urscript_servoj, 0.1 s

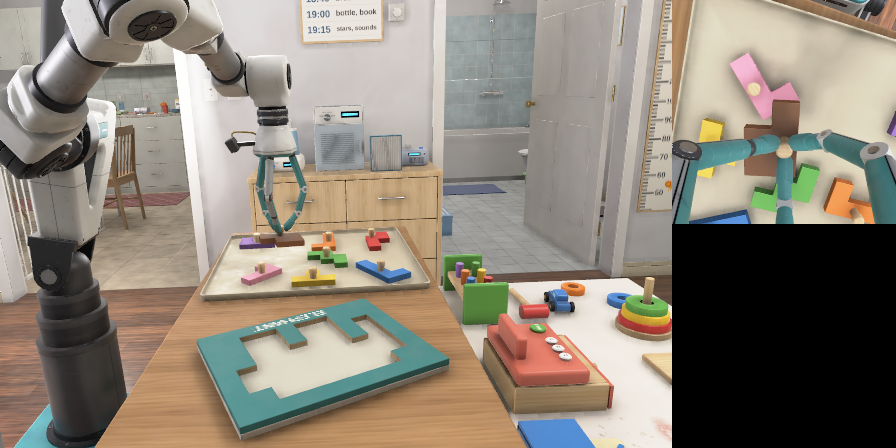R joints 139 37 -114 131 113 -72 9, 480 -78 96, -1 1 -100, 25 97 1, 10, tips 0 -11 199, 10 6 199, -10 7 199. Torso joints 197. Base. Camera 545 -1063 366, 5 96 -27, 100 -6 -4
servoj([2.4174, 0.6423, -1.9828, 2.2899, 1.9685, -1.2517, 0.1621])
rq_move(240)
set_thumb([0.000, -0.011, 0.199])
set_index([0.010, 0.006, 0.199])
set_middle([-0.010, 0.007, 0.199])
set_torso([0.197])
set_base([0.000, 0.000, 0.0000])

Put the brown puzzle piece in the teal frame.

servoj([2.4053, 0.8064, -2.0084, 2.2868, 1.9212, -1.3376, -0.3206])
rq_move(255)
set_thumb([0.000, 0.002, 0.194])
set_index([-0.007, -0.004, 0.192])
set_middle([0.007, -0.003, 0.192])
set_base([0.000, 0.000, -0.0001])
